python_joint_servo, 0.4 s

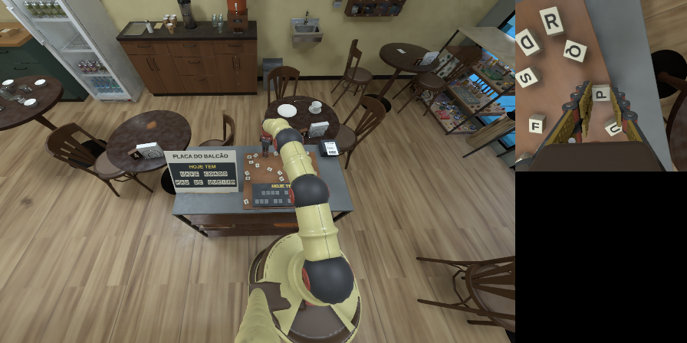R joints -8 73 14 44 0 49 -65, 813 108 41, 1 0 -100, 96 -29 1, 30. Torso joints 453. Base. Head -2 59. Camera 51 192 1068, 51 -1 -86, -3 -100 0
arm.servo_j([-0.136, 1.270, 0.243, 0.766, 0.001, 0.850, -1.139])
arm.gripper.move(0.030)
torso.move(0.453)
base.move(0.000, 0.000, 0.000)
head.move(-0.026, 1.034)

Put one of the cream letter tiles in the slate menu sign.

arm.servo_j([-0.137, 1.173, 0.277, 0.848, 0.010, 0.831, -1.066])
arm.gripper.move(0.026)
head.move(-0.028, 1.033)
